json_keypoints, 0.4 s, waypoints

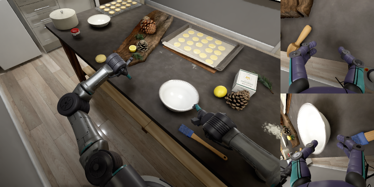R 382 101 115, 49 46 -74, -30 -70 -64, 34, tips 0 -23 96, 8 22 97, -8 22 97. L 347 472 93, 47 29 -84, 2 -95 -32, 37, tips 0 25 96, 8 -24 97, -8 -24 97. Camera 33 54 598, 43 44 -79, 71 -70 0
{"right": {"points": [323.3, 45.0, 203.4, 390.5, 119.5, 132.3, 374.1, 81.7, 97.6], "thumb": [0.0, -22.8, 96.5], "index": [7.6, 22.3, 96.9], "middle": [-7.6, 22.3, 96.9]}, "left": {"points": [290.4, 437.8, 193.7, 347.2, 445.2, 84.4, 346.0, 499.7, 102.6], "thumb": [0.0, 24.8, 96.2], "index": [7.6, -24.0, 96.8], "middle": [-7.6, -24.0, 96.7]}}

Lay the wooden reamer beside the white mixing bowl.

{"right": {"points": [323.7, 44.5, 203.3, 390.7, 118.8, 132.0, 374.5, 81.4, 97.7], "thumb": [0.0, -22.7, 96.5], "index": [7.6, 22.4, 97.2], "middle": [-7.6, 22.4, 97.2]}, "left": {"points": [294.1, 496.9, 186.0, 339.9, 517.3, 73.2, 358.9, 562.3, 103.8], "index": [7.6, -24.7, 96.7], "middle": [-7.6, -24.5, 96.7]}}
